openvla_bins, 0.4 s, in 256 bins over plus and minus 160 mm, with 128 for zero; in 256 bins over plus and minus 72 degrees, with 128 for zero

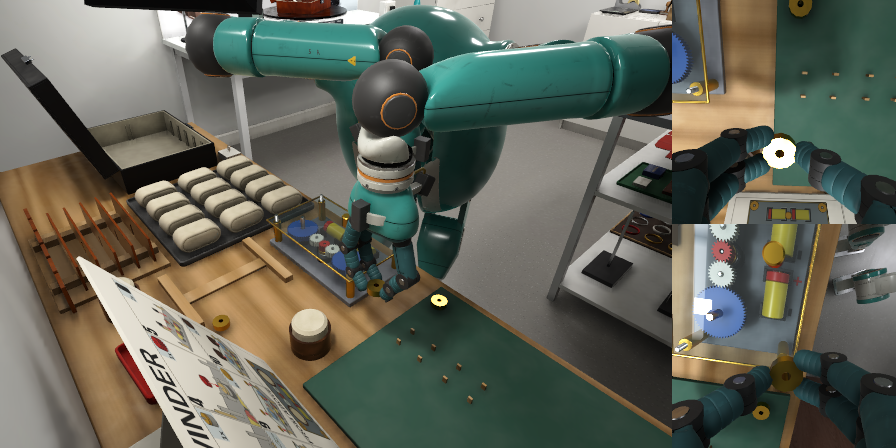R 91 -19 684, 2 82 57, 60 -46 66, 14, tips 0 -16 145, 12 15 147, -12 14 146. L 53 75 546, 1 82 57, 64 43 -64, 14, tips 0 15 145, 12 -15 147, -12 -17 147. Base. Camera 1291, -1 -82 -57

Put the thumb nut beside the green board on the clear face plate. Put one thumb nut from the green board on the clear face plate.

77 95 176 128 113 119 0 128 128 128 128 128 128 128 128 128 107 96 178 128 129 128 0 128 128 128 128 128 128 128 128 128 128 128 128
